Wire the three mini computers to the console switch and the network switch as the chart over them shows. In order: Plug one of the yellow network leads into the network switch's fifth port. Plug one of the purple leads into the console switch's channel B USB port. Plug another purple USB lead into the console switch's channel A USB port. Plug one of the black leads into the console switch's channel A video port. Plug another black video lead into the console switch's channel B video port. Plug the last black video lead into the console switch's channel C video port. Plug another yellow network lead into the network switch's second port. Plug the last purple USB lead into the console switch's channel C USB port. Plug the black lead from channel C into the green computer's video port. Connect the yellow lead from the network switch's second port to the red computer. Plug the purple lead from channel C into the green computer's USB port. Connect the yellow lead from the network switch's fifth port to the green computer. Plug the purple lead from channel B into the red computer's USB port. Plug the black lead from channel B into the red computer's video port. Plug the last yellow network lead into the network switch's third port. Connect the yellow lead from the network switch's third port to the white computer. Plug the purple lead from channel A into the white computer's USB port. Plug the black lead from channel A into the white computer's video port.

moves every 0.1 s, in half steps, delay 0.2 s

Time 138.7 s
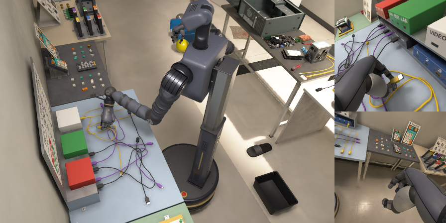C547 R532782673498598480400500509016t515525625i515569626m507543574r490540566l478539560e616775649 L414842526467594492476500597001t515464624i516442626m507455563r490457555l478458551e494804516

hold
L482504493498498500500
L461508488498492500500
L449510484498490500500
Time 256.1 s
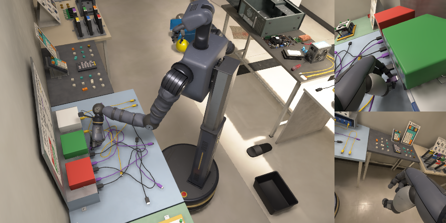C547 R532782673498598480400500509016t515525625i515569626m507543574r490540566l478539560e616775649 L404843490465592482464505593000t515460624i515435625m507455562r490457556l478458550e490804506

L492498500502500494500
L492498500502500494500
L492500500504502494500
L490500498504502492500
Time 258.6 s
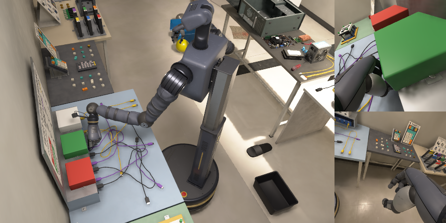C547 R532782673498598480400500509016t515525625i515569626m507543574r490540566l478539560e616775649 L401843490474595484463506593003t511460623i514427626m507455562r490457556l478458550e483801507

L516480503502500502500i500504500r500501504l501502506
L526472505504502502500i500507500m500500505e526512489
L544472496506502504500t501502500i500505500r500500502l501500504e541518480
L553476484506502504500r500500502l500500502
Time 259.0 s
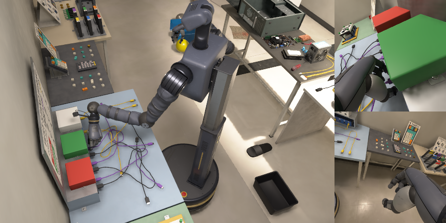C547 R532782673499598480400500509016t515525625i515569626m507543574r490540566l478539560e616775649 L404839491473595485463504593017t514474624i515427626m507457571r490460561l478461556e487802506

L545486468504502504500r500500502l500500502
L526496455502500502500r500500502
L512502459r500500502
L507502472r500500502
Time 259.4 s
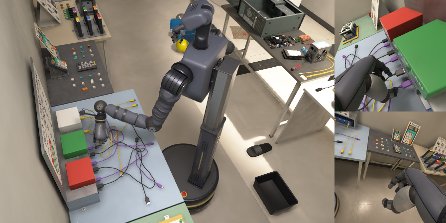C547 R532782673498598480400500509016t515525625i515569626m507543574r490540566l478539560e616775649 L413835486470595489465500594017t515476624i515430625m507457573r490460564l478461559e496806501

L503500486m500500501
hold
hold
hold
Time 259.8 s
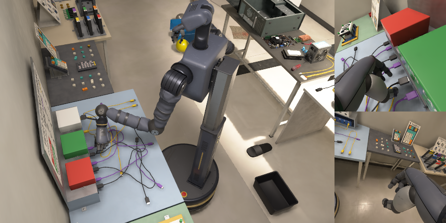C547 R532782673499598480400500509016t515525625i515569626m507543574r490540566l478539560e616775649 L414835481471595489465500594017t515476624i515430625m507457574r490460566l479461560e498806499

L496506498500502498500
L494514494500506498500
L490518492500508498500
L490520492502508498500
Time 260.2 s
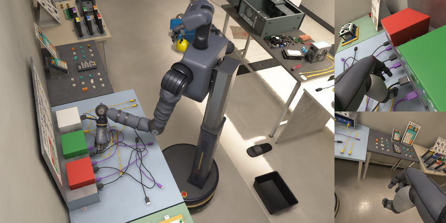C547 R532782673498598480400500509016t515525625i515569626m507543574r490540566l478539560e616775649 L414836481471595489466500594017t515476624i515430625m507457574r490460566l479461560e497806498

L490518494502506498500
L490520494500506498500
L492518494
L494516496500502500500
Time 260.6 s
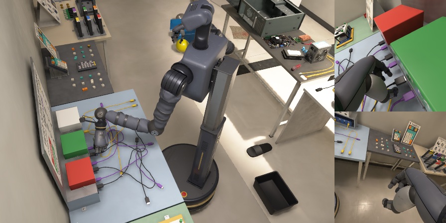C547 R532782673498598480400500509016t515525625i515569626m507543574r490540566l478539560e616775649 L412840480472596491470500595017t515476624i515430625m507457574r490460566l479461560e497806497

L496512498
L498508500
L500504500
hold
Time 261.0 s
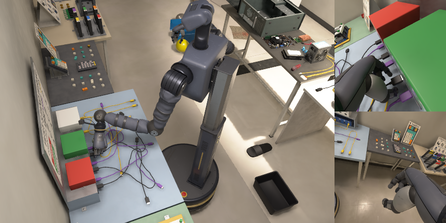C547 R532782673498598480400500509016t515525625i515569626m507543574r490540566l478539560e616775649 L410844479472596492472500596017t515476624i515430625m507457574r490460566l479461560e496806497

hold
Lt500496500i500505500
hold
Li500505500
Lt500497500i500505500
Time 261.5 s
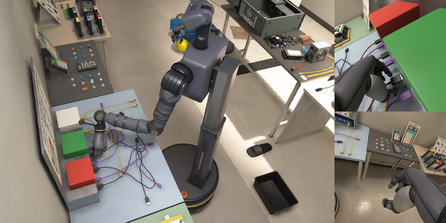C547 R532782673498598480400500509016t515525625i515569626m507543574r490540566l478539560e616775649 L410844479472596492472500596013t515473624i515434625m507457574r490460566l479461560e496806497

Lt500497500i500505500
Li500503500
Lt500497501i500499500
Lt500495499i501508498m500500499
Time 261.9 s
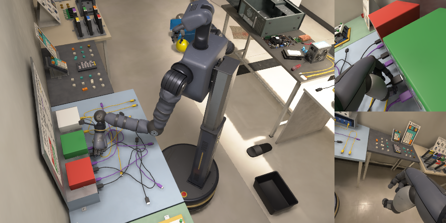C547 R532782673498598480400500509016t515525625i515569626m507543574r490540566l478539560e616775649 L410844479472596492472500596008t515470624i515437626m507457574r490460566l479461560e496806497

Lt502482494i504521492m500500497r500500498l500500498
Lt503472488i506531486r500500497l501500497
L498500500500498500500t503469486i506532484m500500497
L496500502500492500500t503469486i506532484m500500497r500500497l501499497
L496498504500490500500m500500497r500500497
